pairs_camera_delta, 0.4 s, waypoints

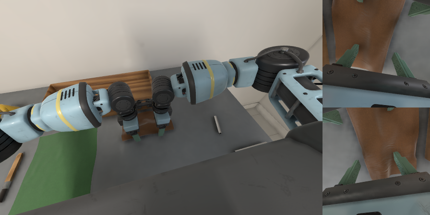R -13 77 546, -8 63 77, -24 -76 60, 82. L -108 96 530, 6 61 79, 23 76 -61, 82. Base. Head -14 52. Camera 499, 0 -62 -78

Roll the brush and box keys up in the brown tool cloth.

R: position x=+0 y=+4 z=+6 rotation rx=-0.4 ry=+0.4 rz=-0.3 | L: position x=+0 y=+5 z=+7 rotation rx=+0.1 ry=+0.4 rz=-0.3
